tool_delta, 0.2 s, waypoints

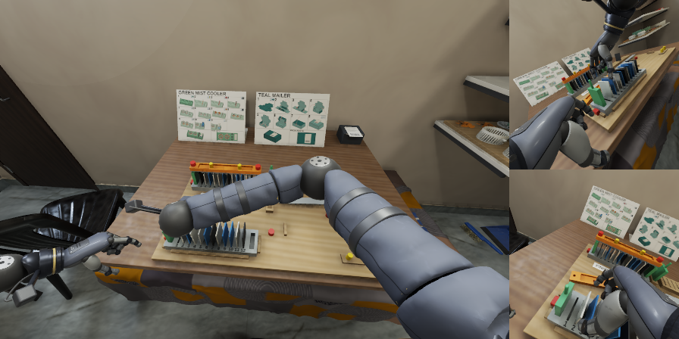R -224 507 331, -31 95 3, 7 -1 100, 46, tips 15 5 124, 15 88 126, 6 44 74, -10 40 65, -22 39 59. L -378 555 239, 42 90 10, -52 32 -79, 47, tips 15 -4 124, 15 -88 126, 6 -43 74, -10 -40 66, -22 -39 59. Base. Head -10 41. Camera 1436, 0 66 75, 100 0 0

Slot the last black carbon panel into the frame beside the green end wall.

R472520474500500500501t500500500i500501500m500500500r500500501l500500501 L500499500500500500501t500500500i500499500m500500499r500500500l500500500 B500500500
